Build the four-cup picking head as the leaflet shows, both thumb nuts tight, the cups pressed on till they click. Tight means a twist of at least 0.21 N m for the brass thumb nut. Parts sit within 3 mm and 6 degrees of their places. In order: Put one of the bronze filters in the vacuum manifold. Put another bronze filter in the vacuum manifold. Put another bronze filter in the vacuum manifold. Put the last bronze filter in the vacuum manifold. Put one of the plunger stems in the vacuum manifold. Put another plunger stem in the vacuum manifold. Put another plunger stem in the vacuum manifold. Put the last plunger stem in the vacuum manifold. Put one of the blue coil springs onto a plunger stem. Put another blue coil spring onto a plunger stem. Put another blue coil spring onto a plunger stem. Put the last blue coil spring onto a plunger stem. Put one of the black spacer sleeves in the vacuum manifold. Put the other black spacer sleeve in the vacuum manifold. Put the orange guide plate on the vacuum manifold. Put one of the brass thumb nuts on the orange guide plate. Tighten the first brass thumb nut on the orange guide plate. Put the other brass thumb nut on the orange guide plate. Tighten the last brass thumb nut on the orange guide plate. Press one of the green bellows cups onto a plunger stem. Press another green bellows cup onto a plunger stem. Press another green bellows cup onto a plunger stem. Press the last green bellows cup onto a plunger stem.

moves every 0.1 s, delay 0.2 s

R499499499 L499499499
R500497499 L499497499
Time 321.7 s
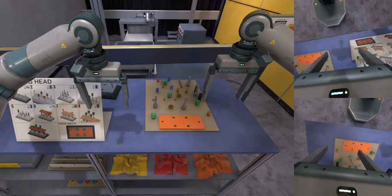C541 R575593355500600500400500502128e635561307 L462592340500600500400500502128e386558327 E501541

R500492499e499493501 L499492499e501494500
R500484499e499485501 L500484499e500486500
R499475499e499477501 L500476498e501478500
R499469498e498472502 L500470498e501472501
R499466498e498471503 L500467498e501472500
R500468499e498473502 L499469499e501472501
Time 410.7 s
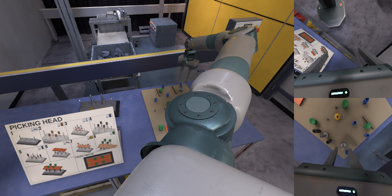C544 R566652449500600500426500567044e584552372 L382591246500600500454500411128e360557171 E438545

R500505498
R500514498
R500531499
R499544499
R499550499
R500547499
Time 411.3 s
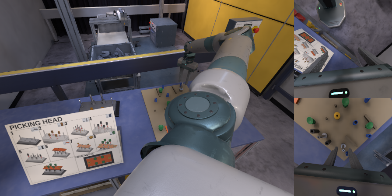C544 R566659449500600500426500567044e582552374 L382591246500600500454500411128e360557172 E438545

R501535499
R501522499
R501510499
hold
hold
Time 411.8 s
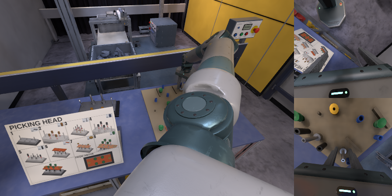C544 R566676449500600500426500567044e571558379 L382591246500600500454500411128e360557171 E438545

hold
R500498498500500500460
R500498498500500500460
R500498498500500500460
hold
R501497499
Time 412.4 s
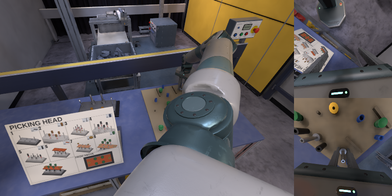C544 R566676449500600500426500567026e571558380 L382591246500600500454500411128e360557171 E438545

R501491499
R500482498
R499465498
R498450497
R492442494500498500500
R486444490500497500500e528488483
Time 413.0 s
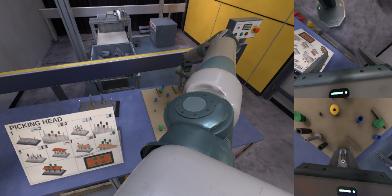C544 R566673449500600500426500567026e574556378 L382591246500600500454500411128e360557171 E438545

R481459488500496500500
R482475488500496500500
R487489491
hold
hold
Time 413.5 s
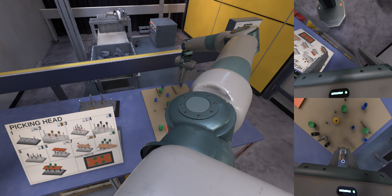C544 R560652446500600501423500564026e585551371 L382591246500600500454500411128e360557172 E438545

hold
R494498495500498500500
R486498490500496500500
R471498482500493500500
R458498475500490500500
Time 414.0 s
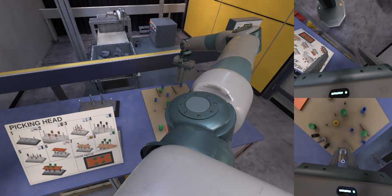C544 R557651444500600500422500563026e586550371 L382591246500600500454500411128e360557171 E438545

R449498470500488500500
R443498467499487501500
R441498466499487501500e491504507
R440498466499486501500e488507509
R439499467500486500500
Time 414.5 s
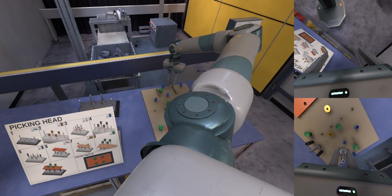C544 R541651435501600500414500552026e586549371 L382591246500600500454500411128e360557171 E438545

R440499467500486500500
R438498468500486500500
R439498468499486501500
R438498469499486501500
R438498470500486501500
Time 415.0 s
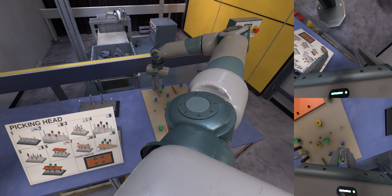C544 R515651422501600500406501533026e579552375 L382591246500600500454500411128e360557171 E438545

R438498470500486500500
R438498471500486500500
R437499472500487500500
R436499474500486501500
R436498475500486501500e446510516
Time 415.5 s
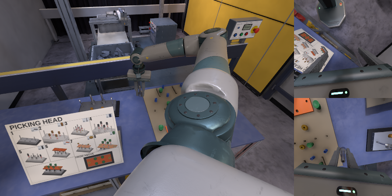C544 R488651409500600500401500513026e565556383 L382591246500600500454500411128e360557172 E438545

R436498476500486501500
R435497478500486500500
R435498479500486500500
R434498481501486500500
R434498483501487501500
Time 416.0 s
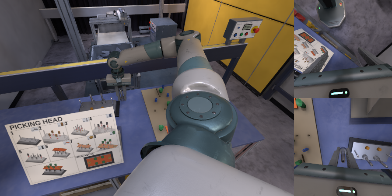C544 R458651399500600499400500490026e543560389 L383591246500600500454500411128e360557172 E438545

R433498486501487501500
R433498489500486501500e431507496
R432501493500486501500e429507492
R434506497501487501500e430506489
R446517499501489501500e440513487
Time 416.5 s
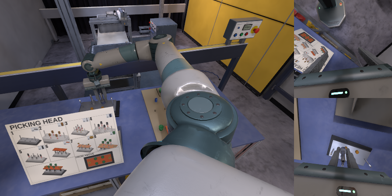C544 R430651393500600499405500470026e516565390 L383591246500600500454500411128e361557172 E438545

R460525501501492501500
R479526502
R492521501501498501500
R499512500
hold
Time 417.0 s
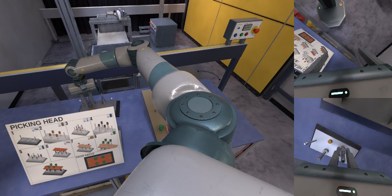C544 R411660393500600499409500458026e494569386 L383591246500600500454500411128e361557172 E438545

hold
hold
hold
hold
hold
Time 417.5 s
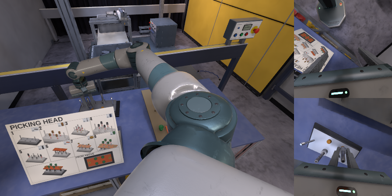C544 R411662393500600500409500458026e493571385 L383591246500600500454500411128e361557172 E438545

R502501499
R502504500
R502507500
R501508499
R501509498
R501509498
R501508499
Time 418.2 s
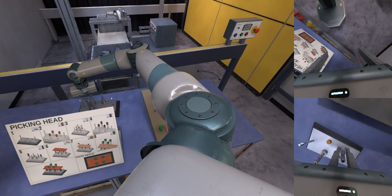C544 R411664394500600500409500458026e493572385 L383591246500600500454500411128e361557172 E438545

R500506499
R500503499
hold
hold
R501499499500500500518
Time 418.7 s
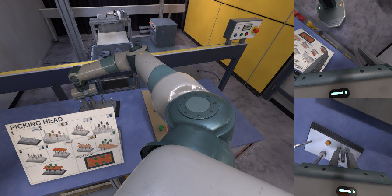C544 R411668393500600500409500458026e492574385 L383591246500600500454500411128e361557172 E438545

hold
hold
hold
R501497499
R501491499
R500481499
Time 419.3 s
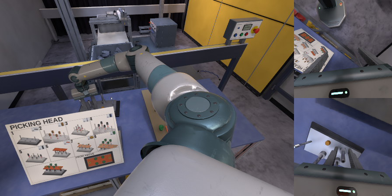C544 R411668393500600500409500458044e492574385 L383591246500600500454500411128e361557172 E438545

R500464499
R501449499
R507439499500501499500
R515438501500502499500
R532450504500504499500
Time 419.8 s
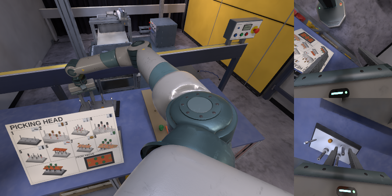C544 R411656394499600500409500458044e494569386 L383591246500600500454500411128e361557172 E438545

R549466509500506500500
R563482511500508500500
R569493512499509500500e563492507
R571499511499510499500
R570501511499510499500
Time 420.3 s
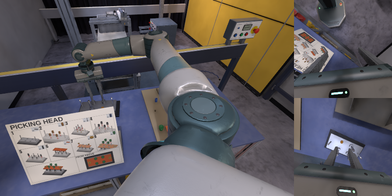C544 R428639397499600501406500465044e510561390 L383591246500600500454500411128e361557172 E438545

R570502511500510499500
R570501511500509500500
R570501512500509500500
R571501512499509500500
R570501512499509499500
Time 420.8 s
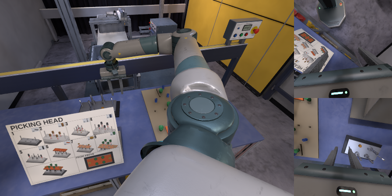C544 R458641402500600501402500478044e538559390 L383592246500600500454500411128e361557171 E438545

R570501511500509499500
R570502511500510499500
R570501511500510500500e552493477
R571501511500510500500e551494476
R571501511500509500500e548494474
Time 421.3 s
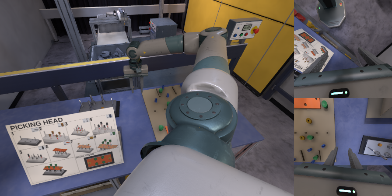C544 R487642408500600500400500492044e564555383 L383592246500600500454500411128e360557171 E438545

R570501511500509500500e544493474
R570501512500509499500e540492473
R570502512500509500500e537493473
R570502512500509500500e534494473
R570501511500510500500e531493473
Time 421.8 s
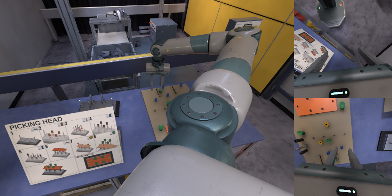C544 R517642413500600500400500506044e585551371 L382591246500600500454500411128e360557172 E438545

R570501511500510499500e528493474
R570501511500510499500e525494475
R570501512501509499500e523496476
R570502512501509500500e519498480
R569503512501509500500e517499481
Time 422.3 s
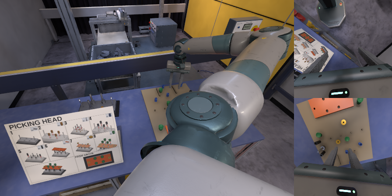C544 R543643418500600500402500519044e599547360 L382590246500600500454500411128e360556172 E438545

R567509511500509500500e512501486
R560515509500508499500e508507491
R542519507500506499500e503507496
R523519503
R509513501
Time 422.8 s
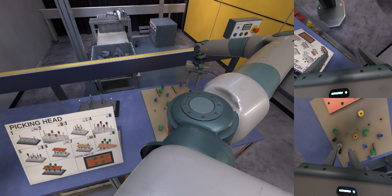C544 R574647424500600499405500532044e606548352 L382591247500600500454500411128e360557172 E438545

hold
hold
R501499498
hold
hold
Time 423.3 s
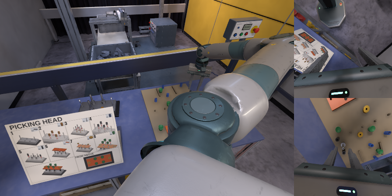C544 R578652425500600499406500534044e606550352 L382591246500600500454500411128e360557171 E438545

hold
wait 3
R500506499
R500515499
R499531498
R499544498e489515513 Le500500500
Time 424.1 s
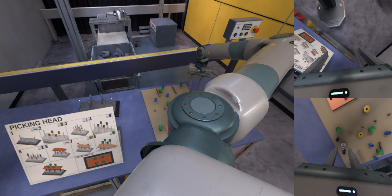C544 R578653425500600500406501534044e606550352 L382591246500600500454500411128e360557172 E438545

R500550498
R500547499
R501535499501500500500
R500522499
R501510499
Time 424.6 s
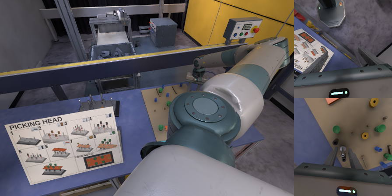C544 R578670425500600499406501534044e601555358 L382591246500600500454500411128e360557171 E438545

hold
R501500498
hold
hold
R500499499500500500460
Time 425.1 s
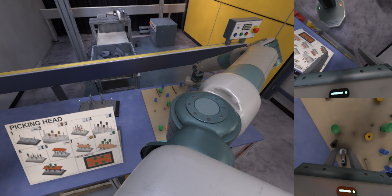C544 R578676425500600500406500534044e599557360 L382591246500600500454500411128e360557171 E438545

R500498499500500500460
R500498498500500500474
hold
R500495499
R501487499
R500473499e509494491
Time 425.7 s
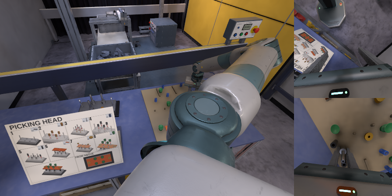C544 R577676424500600500406500534026e599557360 L382591246500600500454500411128e360557171 E438545

R499456498e515489485
R491447494500498500500
R480449487500496500500
R472460484500495500500
R471475485500496500500
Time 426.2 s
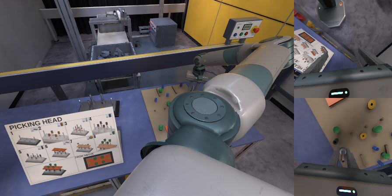C544 R577664424500600500406500534026e603553355 L382591246500600500454500411128e360557171 E438545

R479487489499497500500
hold
R496498497
hold
hold
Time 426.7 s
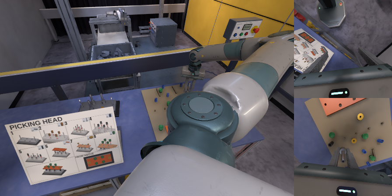C544 R567654419501600500404501528026e605548353 L382591247500600500454500411128e360557172 E438545

hold
R494498496501499501500
R486498492501498500500e500502500
R472498485500495500500e497503504
R459498479500493500500
R448498475500492500500
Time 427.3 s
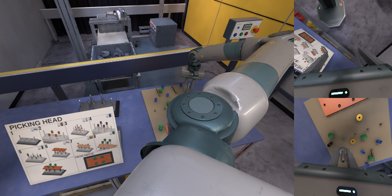C544 R565654418500600500404500527026e605548353 L382591246500600500454500411128e360557171 E438545

R443499473500491500500
R439498473500491501500e481503520
R438498475499490501500e479506522
R437498476499490501500e476508524
R437498478500490500500
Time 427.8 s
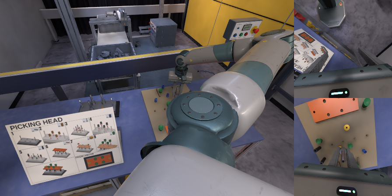C544 R544654409501600501401501516026e601549358 L382591246500600500454500411128e360557171 E438545

R436498479500491500500
R436498480500491500500
R436498482500490501500
R435498484500490501500
R435498486500490501500
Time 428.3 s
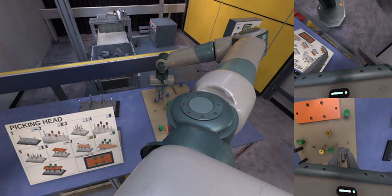C544 R519654401501600500400501503026e588552369 L382591246500600500454500411128e360557172 E438545

R435498487500491500500
R434497489500490500500
R433497491500490501500
R433498492500490501500
R434498494500491501500e436506520
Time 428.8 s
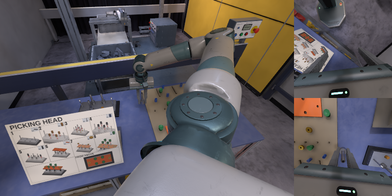C544 R489653395501600500401500488026e567556382 L382591246500600500454500411128e360557172 E438545

R434498496501491500500e434507516
R434497498501490500500e434506513
R433497499501490501500e434507509
R434498500500490501500e433506506
R434500502500490501500e434506502
